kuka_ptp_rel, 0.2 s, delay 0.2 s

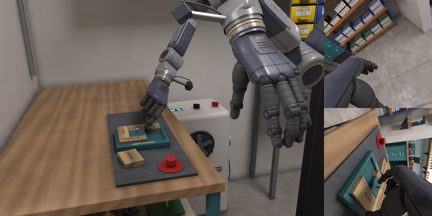R joints 78 70 -133 90 -3 3 11, 465 -281 61, 59 -17 -79, 28 96 1, 46, tips 15 4 124, 15 87 126, 7 44 70, -10 41 60, -21 39 55. L joints -34 42 34 88 -63 -106 59, 506 246 238, 0 0 -100, -14 -99 0, 96, tips 15 12 123, 21 -106 124, 4 -106 125, -13 -107 122, -28 -104 102. Torso joints 690. Base. Camera 831 571 421, -42 -84 -33, -89 46 -4

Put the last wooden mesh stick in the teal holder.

R: PTP_REL {A1 -3.07, A2 -9.52, A3 6.54, A4 1.32, A5 -1.55, A6 -17.10, A7 1.89}
R: GRIP(48.8)
R: SET_middle({middle_x -1.0, middle_y -0.1, middle_z 0.2})
L: PTP_REL {A1 -0.05, A2 -0.03, A3 -0.01, A4 0.05, A5 -0.02, A6 -0.03, A7 0.02}
